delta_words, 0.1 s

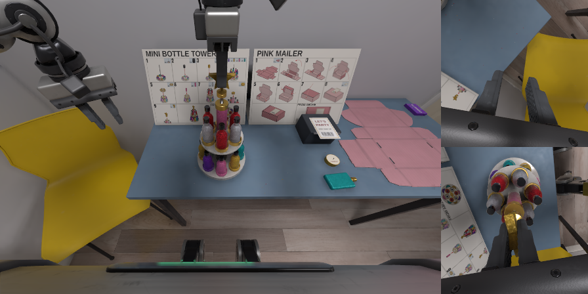R 3 167 315, 0 100 0, 0 0 -100, 10. L -287 263 285, 0 100 0, -89 0 -46, 32. Base. Head 0 53. Camera 489, 0 80 61, 100 0 0

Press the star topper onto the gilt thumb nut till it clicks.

R down 5 close 10 L right 0 tipaway 0 B500500500
